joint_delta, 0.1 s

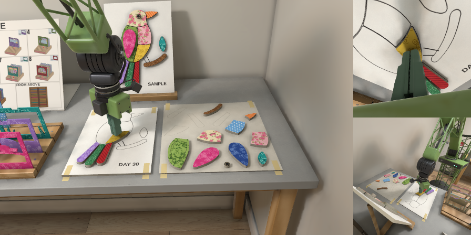R joints -12 50 95 0 34 31, 898 184 15, 0 0 -100, -32 -95 0, 0. Torso joints 628. Camera 358 -220 503, 77 31 -56, 35 -94 -4

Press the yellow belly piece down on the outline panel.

R500506501500493500501
